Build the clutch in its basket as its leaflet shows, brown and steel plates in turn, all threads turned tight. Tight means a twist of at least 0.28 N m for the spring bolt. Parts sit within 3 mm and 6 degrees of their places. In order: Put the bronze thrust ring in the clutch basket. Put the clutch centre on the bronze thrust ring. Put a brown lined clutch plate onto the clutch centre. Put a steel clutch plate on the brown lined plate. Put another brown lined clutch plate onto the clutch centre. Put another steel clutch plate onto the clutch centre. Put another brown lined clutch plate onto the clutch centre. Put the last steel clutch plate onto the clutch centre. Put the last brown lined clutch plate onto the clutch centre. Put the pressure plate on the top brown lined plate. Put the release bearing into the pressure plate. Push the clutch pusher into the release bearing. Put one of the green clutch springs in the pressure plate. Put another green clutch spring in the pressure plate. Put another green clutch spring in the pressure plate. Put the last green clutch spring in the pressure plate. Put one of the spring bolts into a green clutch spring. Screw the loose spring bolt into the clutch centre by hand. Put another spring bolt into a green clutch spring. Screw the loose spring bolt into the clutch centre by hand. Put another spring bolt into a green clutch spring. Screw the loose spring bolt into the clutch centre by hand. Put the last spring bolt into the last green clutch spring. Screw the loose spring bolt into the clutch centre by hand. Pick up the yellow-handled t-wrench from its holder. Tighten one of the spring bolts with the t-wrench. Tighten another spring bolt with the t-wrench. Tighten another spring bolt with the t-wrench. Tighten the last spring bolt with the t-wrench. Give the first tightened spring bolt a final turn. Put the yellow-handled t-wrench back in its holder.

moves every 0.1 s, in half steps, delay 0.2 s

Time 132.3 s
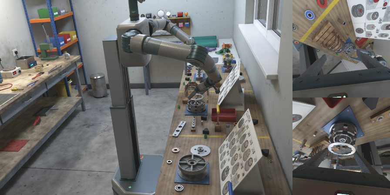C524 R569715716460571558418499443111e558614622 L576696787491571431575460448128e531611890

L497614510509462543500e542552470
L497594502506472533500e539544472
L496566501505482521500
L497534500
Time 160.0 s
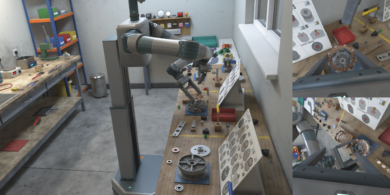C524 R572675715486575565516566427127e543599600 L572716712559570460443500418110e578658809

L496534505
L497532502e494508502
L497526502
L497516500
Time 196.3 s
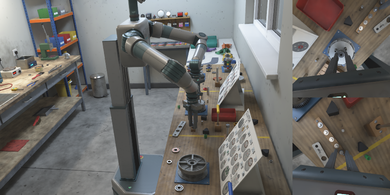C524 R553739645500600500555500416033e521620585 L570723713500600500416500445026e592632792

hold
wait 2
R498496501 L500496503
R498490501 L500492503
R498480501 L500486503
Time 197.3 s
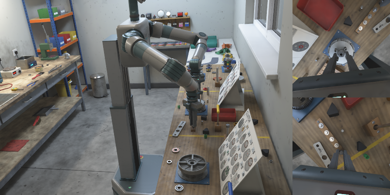C524 R553735645500600500555500416018e521619585 L570722713500600500416500445036e592631792

R500480503
R500490503
hold
L497498502500500500480
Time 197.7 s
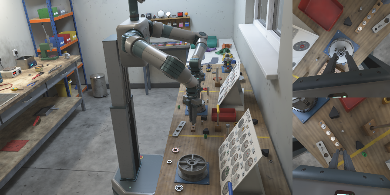C524 R553730645500600500555500416018e520615584 L570720713500600500416500445036e592630792

hold
L497498502
hold
L500500503
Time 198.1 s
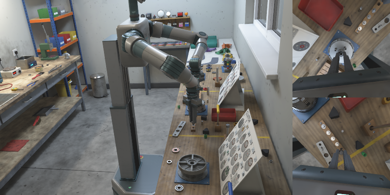C524 R553730645500600500555500416018e520615584 L570720713500600500416500445016e592630792

L500504503
L500510503
L498516504
L497520502
L497522502
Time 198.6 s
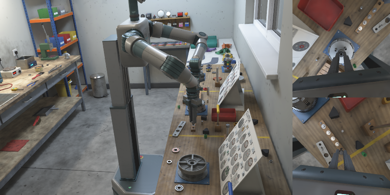C524 R553730645500600500555500416018e520615584 L570722713500600500416500445016e592631792

L498528501
L498534501
L498534501
hold
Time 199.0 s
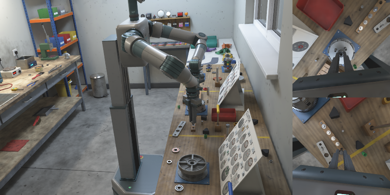C524 R553730645500600500555500416018e520615584 L570723713501600500416500445016e592632792

hold
hold
hold
R502498499
R503498498
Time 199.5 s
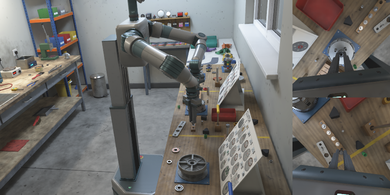C524 R553730645500600500555500416018e521615584 L570723713500600500416500445016e592632792

hold
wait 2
R504492512 L500518503
R508486531 L500500503e503494500
R516474563 L500474503e507478503
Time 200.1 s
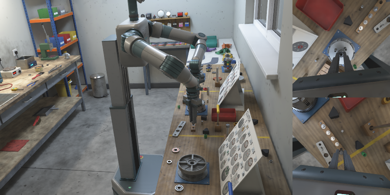C524 R553730645500600500555500416018e521615584 L570723713500600500416500445016e592632792

R520462589 L498448504e512462506
R525450610 L498422514499504498500
R526448622e588492567 L497418534500508500500
R527448623e589492576 L502442570500510500500
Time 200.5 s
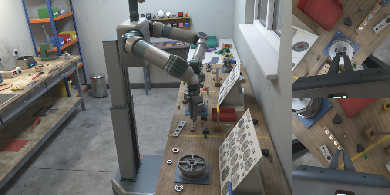C524 R556727653500600500555500416018e527615588 L570720713500600500416500445016e593629792

R527448623502500499500e588488584 L506474607500512500500
R529450625e583490588 L509502632500512500500
R529450625e580488593 L511512638500514500517
R529450625e576490598 L509516639500514500500
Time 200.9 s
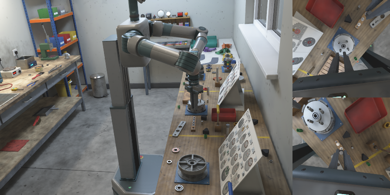C524 R561718674500600500555500416018e542613601 L571710723500600500413500450016e594622802

R528448621e570486600 L508516637501514502500
R527450616e563482598 L508516637501512502500
R524454608 L510514636500512500500
R520464586 L508516635500512500500
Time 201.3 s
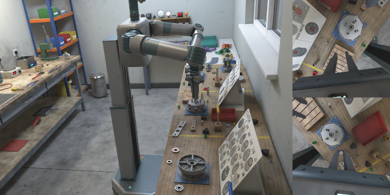C524 R566709695500600500555500416018e555611617 L573712747500600499410500457033e589619826

R513474559 L507516636502514499500
R505484531 L508516635502514499500
R500494510 L507516633502514499500e421472609
L509516632500512500500
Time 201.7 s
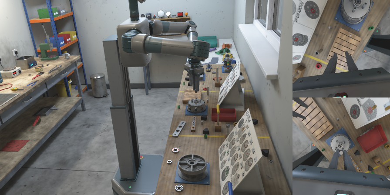C524 R570702712500600500555500416018e563608632 L574715771500600499407500464033e578616850

L509516632501512502500
L510516633503512500500
L510514636502512499500
L510516636502514499500
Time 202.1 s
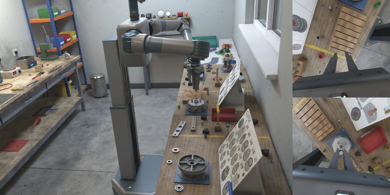C524 R570702713500600500555500416018e564608633 L576718795500600499404499472033e563611869

L510514636500514500500
L508514635500514500500
L508514635502512499500
L507516633502512499500
